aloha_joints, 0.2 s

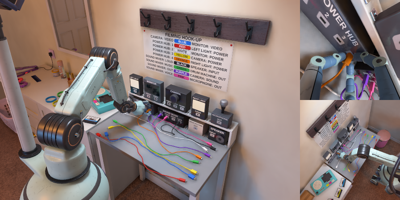R joints -21 58 103 31 -43 51, 647 166 50, 83 -4 -55, 22 -90 39, 20, tips 0 -19 146, 15 9 146, -16 10 147. Torso joints 319. Base. Camera -289 -666 863, 65 56 -51, 64 -77 -4
[-0.365, 1.006, 1.789, 0.534, -0.746, 0.891, 0.14, 0.000, -0.019, 0.146, 0.015, 0.009, 0.146, -0.016, 0.010, 0.147, 0.319, 0.000, 0.000, 0.000]

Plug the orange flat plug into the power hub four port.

[-0.370, 0.989, 1.814, 0.535, -0.755, 0.895, 0.20, 0.000, -0.021, 0.146, 0.018, 0.010, 0.147, -0.021, 0.011, 0.147, 0.318, 0.000, 0.000, 0.000]
